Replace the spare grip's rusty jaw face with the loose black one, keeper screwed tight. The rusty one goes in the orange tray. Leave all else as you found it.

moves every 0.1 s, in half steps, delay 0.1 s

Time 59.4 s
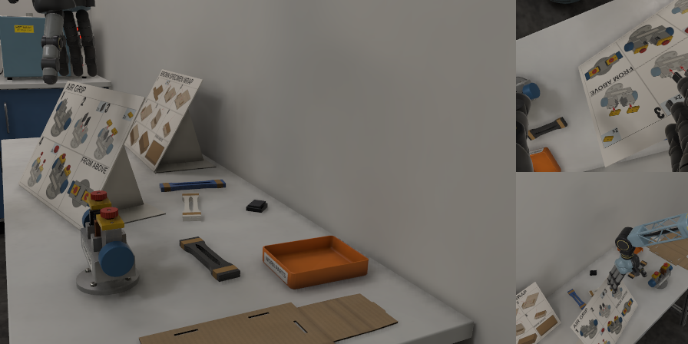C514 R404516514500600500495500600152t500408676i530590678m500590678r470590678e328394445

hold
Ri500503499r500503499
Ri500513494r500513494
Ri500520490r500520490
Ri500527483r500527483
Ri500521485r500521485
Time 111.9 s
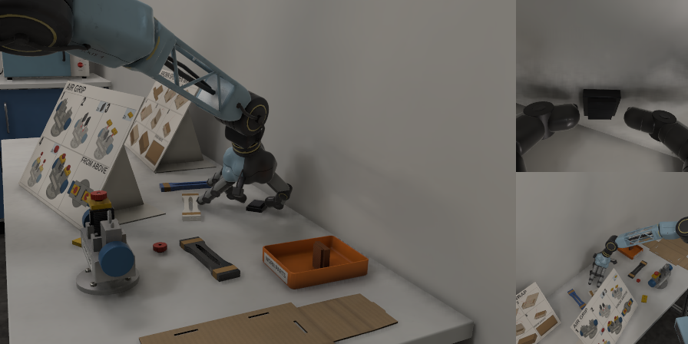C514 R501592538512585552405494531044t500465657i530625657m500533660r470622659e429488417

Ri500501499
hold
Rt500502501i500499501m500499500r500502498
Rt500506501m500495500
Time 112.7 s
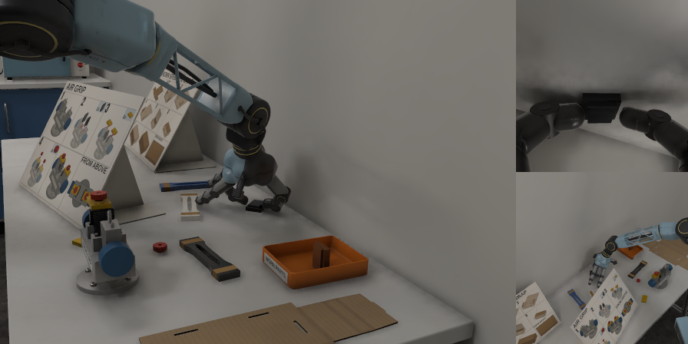C514 R501592538511585552405493531032t500471658i530626656m500527660r470621660e429489417

Rm500495500
Rt500499499m500499499
Rt500503499i500497503m500496498r500502498
Rt500507498i500493506m500492496r500498501
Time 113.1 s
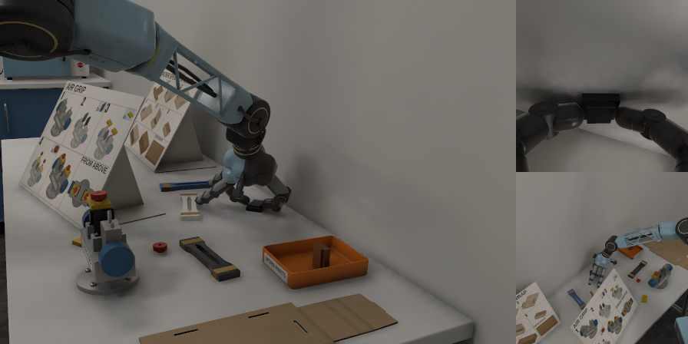C514 R500592538511585552405493531030t500470658i530626656m500524660r470620661e429489417

Rt500508497i500489509m500489495r500495504
Ri500491508r500494505
R502502501t500509497i500493506m500488495r500495503
R502500501i500493506r500496502
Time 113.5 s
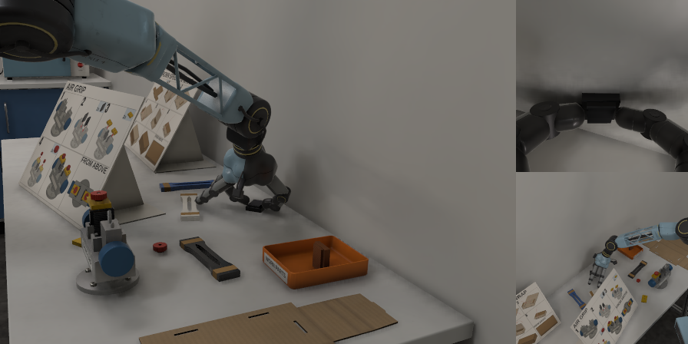C514 R500592538510585552405493531029t500471658i530625657m500524660r470611668e429489417

R502498501i500489509r500496502
R502496501t500508496i500488510m500487494r500492505
R503496499i500487510r500492505
R502496501t500507496i500491507m500488495r500492504
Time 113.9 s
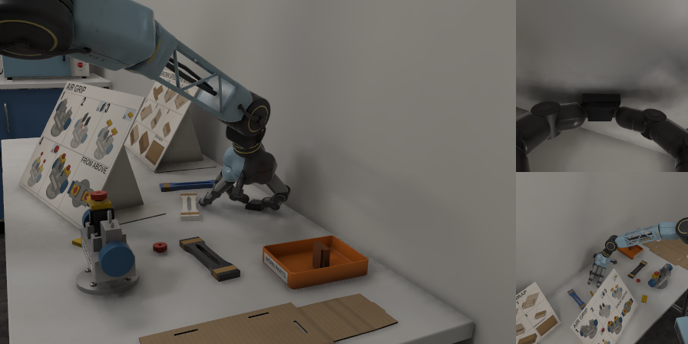C514 R500592538511585552405494530029t500471659i530614666m500524660r470603673e429488417

R503484499t500508496r500496502
R503474499m500487494r500497501
R500454500494498499500t500507496m500488495r500496502
R499436502489494503500t500505497m500492496
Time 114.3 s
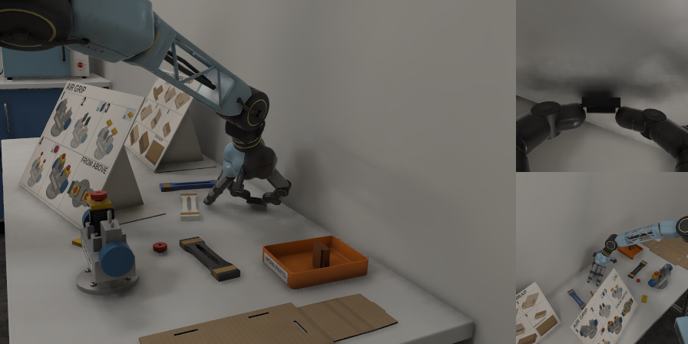C514 R501586538512586550405495530029t500471659i530608670m500524660r470598675e428483417

R502412505481490505500m500491496r500497501
R501392503473486508500t500506497m500490496e488450558
R497376498466482508500t500507497m500489495e485448572
R493378489463480509500t500508496m500488494
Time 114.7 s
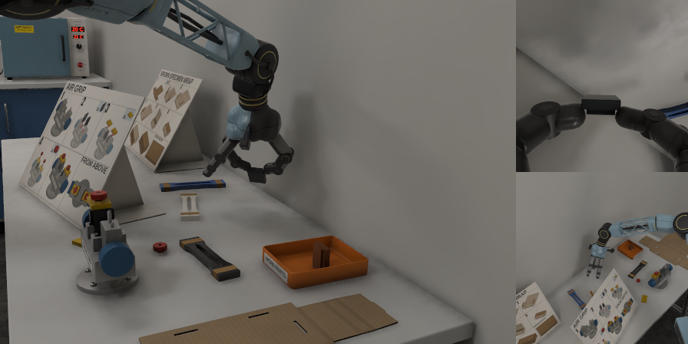C514 R500565538504594535402496521029t500471659i530608670m500524661r470595676e425473427

R481394469458480509500m500487494
R465412444454478508500
R453438421455478507500
R448462406458480506500
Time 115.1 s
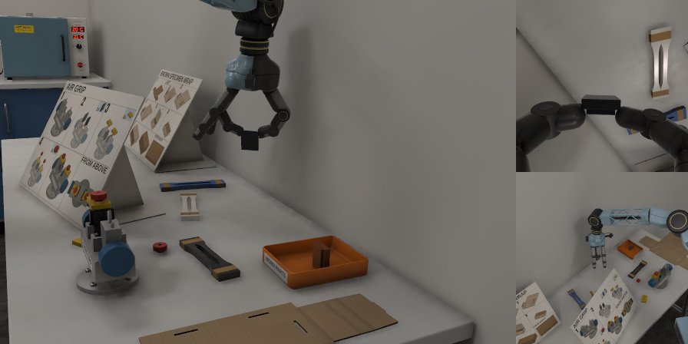C514 R494547526496600505400496507029t500471659i530608670m500524661r470595676e420460437

R444482400460482502500e477446484
R444492400461484501500e476448477
R443498399463484500500
R440498399463484500500
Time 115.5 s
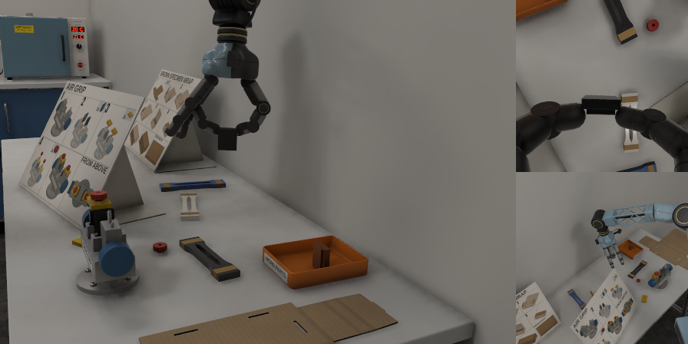C514 R482545504498598478400497495029t500471659i530608670m500524661r470595676e414448432

R435498399463484500500
R433498403464484498500e467448481
R433500403465484496500
R434500401465484496500
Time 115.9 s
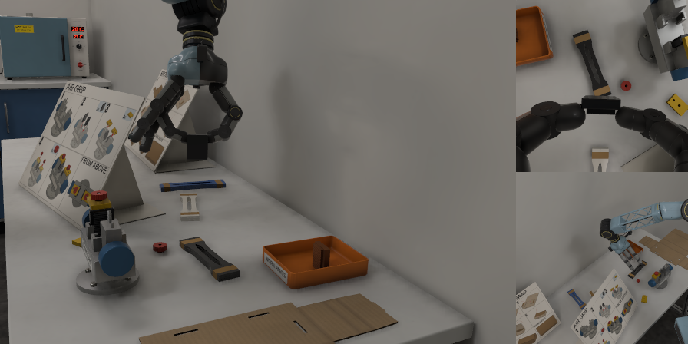C514 R469546482505589455401497484029t500471659i530608670m500524661r470595676e406436427

R431498403464484495500
R430500405465484494500e461454496
R428502404465484492500e463460497
R428504404464484491500e465464501
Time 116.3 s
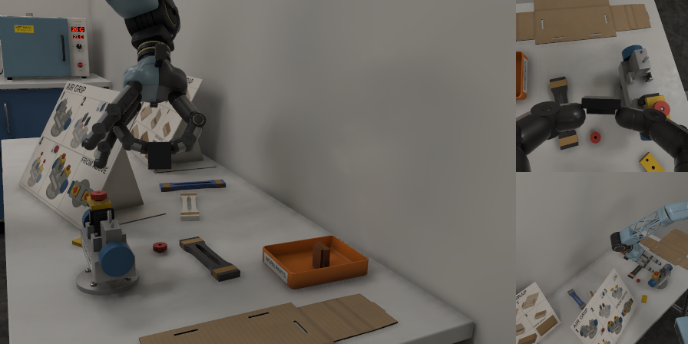C514 R455546461516575436404497473029t500471659i530608670m500524661r470595676e397425425

R433508411466484490500e473472508
R439512422469486489500e484482512
R457518441475490491500
R477528468482492495500
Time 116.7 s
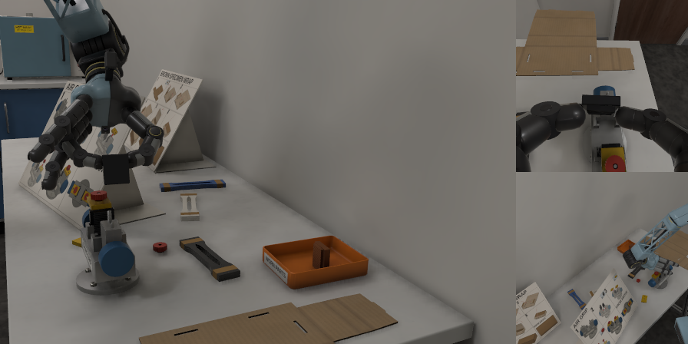C514 R443548444529558424407498463029t500471659i530608670m500524661r470595676e393420427

R490534490488496498500
R495536497492498498500
R497526501
hold
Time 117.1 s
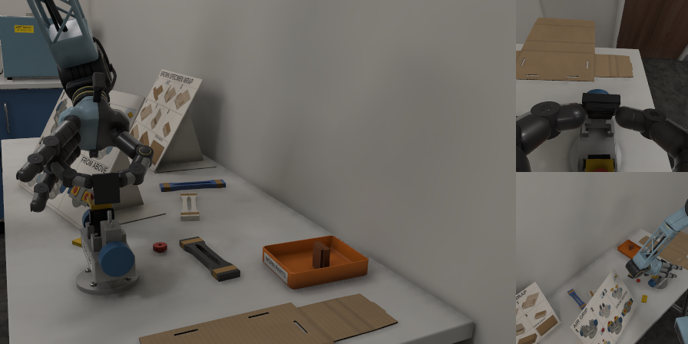C514 R442555443532553421408497461029t500471659i530608670m500524661r470595676e398426431

hold
hold
R497506501511496504500
R495512502520492505500
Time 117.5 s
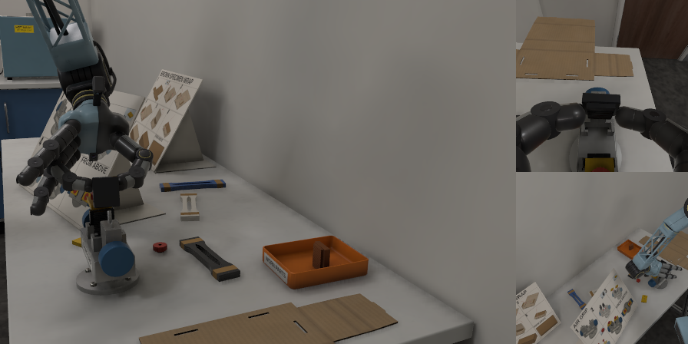C514 R442556443532555423409497459029t500471659i530608670m500524661r470595676e397425429

R497520498515494502500
R501530498506498501500
R503532499e522524494
R501524494
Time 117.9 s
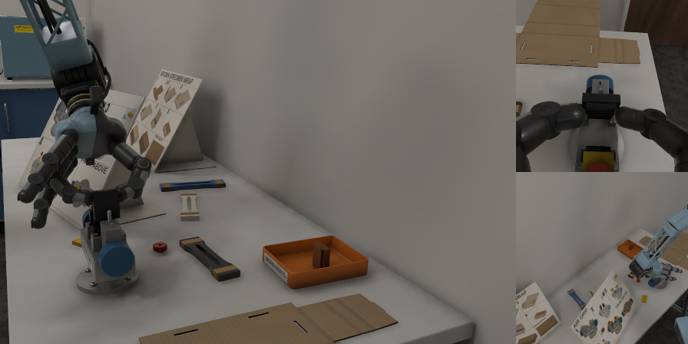C514 R441562443533561428410499457029t500471659i530608670m500524661r470595676e399426426

R499520493
R501518498
R500514500
R500512500
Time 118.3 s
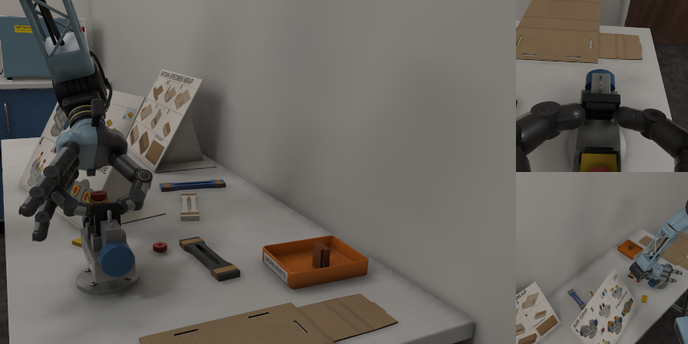C514 R442566442533561428410499457029t500471659i530608670m500524661r470595676e401429426

R499508502
hold
hold
hold
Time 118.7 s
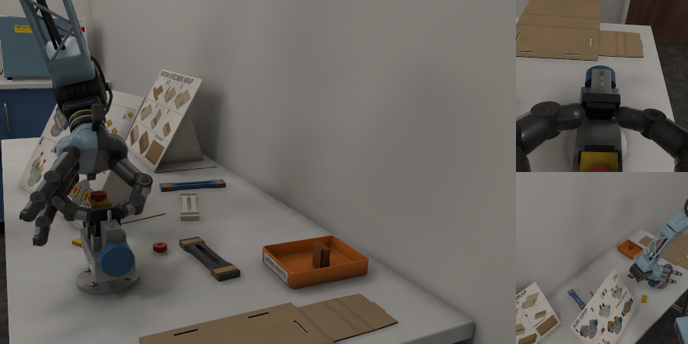C514 R441567442534561428410499457029t500471659i530608670m500524661r470595676e402430427

hold
R501504498503500502500
R501510498507500504500
R501514498
R500514500503500502500
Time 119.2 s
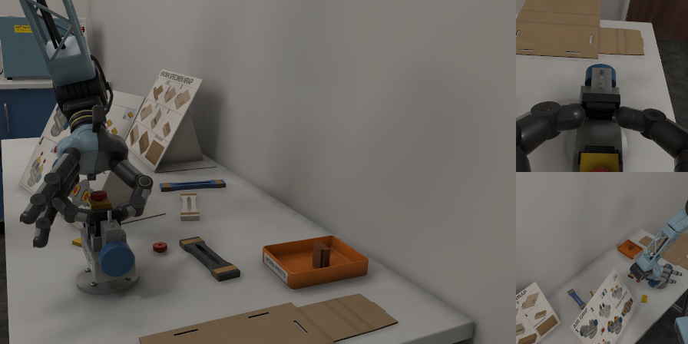C514 R442568442532564430410499457029t500471659i530608670m500524661r470595676e402431425

R500512500
R498510499
hold
R500502500
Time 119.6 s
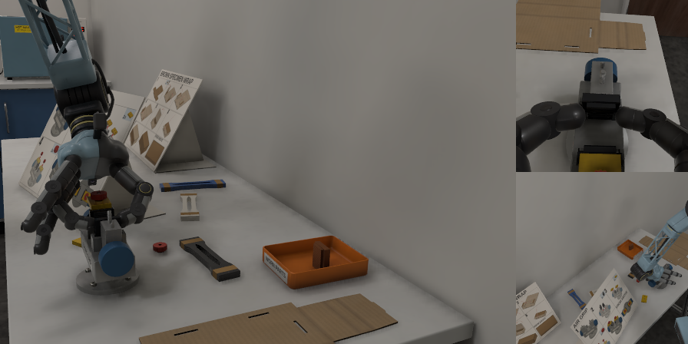C514 R442571442532564431410499457029t500471659i530608670m500524661r470595676e403432425

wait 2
Rt500506497m500490496
Rt500502499m500497499
Rt500499500m500501500
hold
